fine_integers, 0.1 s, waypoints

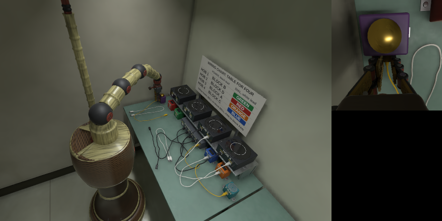R 555 626 42, 4 1 -100, 15 -99 -1, 15. Base. Camera 124 -779 1164, 27 71 -65, 95 -30 7
55486,62637,4169,-31232,-2323,-663,1550,0,0,0

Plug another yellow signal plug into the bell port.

55473,62625,4119,-31290,-2265,-837,5009,4,-57,3
